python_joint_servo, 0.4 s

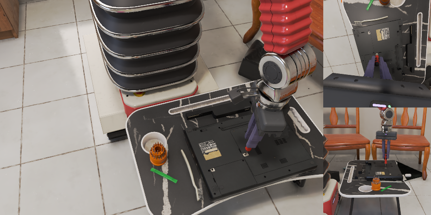R joints -14 88 64 -1 27 123, 622 144 377, 0 0 -100, -95 32 -1, 16. Camera 922 -190 1023, -58 17 -79, 29 96 -1
arm.servo_j([-0.237, 1.544, 1.124, -0.011, 0.470, 2.142])
arm.gripper.move(0.016)

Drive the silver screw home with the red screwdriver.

arm.servo_j([-0.240, 1.544, 1.135, -0.001, 0.455, 2.881])
arm.gripper.move(0.007)
